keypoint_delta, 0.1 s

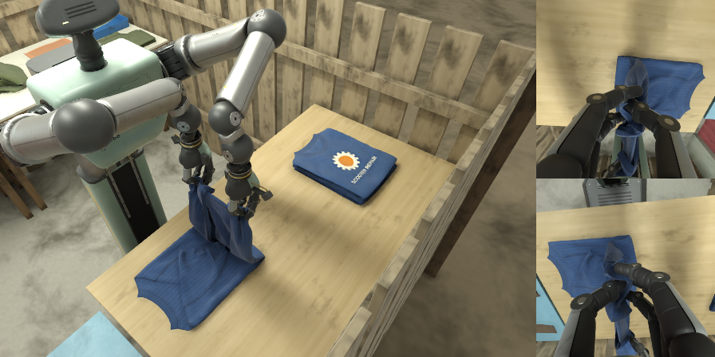R -223 816 777, -1 100 0, 64 1 77, 3, tips 0 -7 142, 23 -6 142, 0 13 147, -23 -1 146. L -83 816 659, 0 100 0, -64 0 -77, 3, tips 0 7 143, 23 13 139, 0 -14 147, -23 -2 145. Base. Camera 1056, -1 72 69, 100 2 0

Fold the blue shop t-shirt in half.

R493512492502501503497501496t500523485i500495497m500482493r500486492 L494512493501499502496499495t500476484i500501500m500519492r500514493 B500500500
